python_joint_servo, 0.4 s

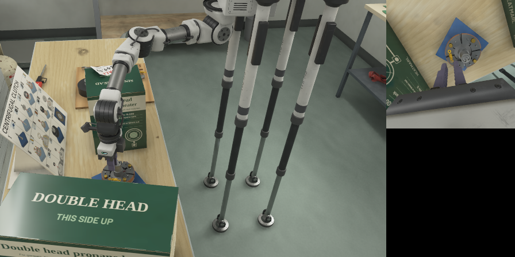R joints -22 95 -104 58 -78 81 94, 662 512 156, 0 0 -100, -25 -97 0, 16. Torso joints 677. Base. Camera 556 1378 1035, -14 -76 -64, -99 13 6
arm.servo_j([-0.390, 1.662, -1.823, 1.018, -1.361, 1.405, 1.636])
arm.gripper.move(0.016)
torso.move(0.677)
base.move(0.000, 0.000, 0.000)

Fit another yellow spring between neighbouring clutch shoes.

arm.servo_j([-0.280, 1.808, -1.750, 1.161, -1.282, 1.503, 1.778])
arm.gripper.move(0.019)
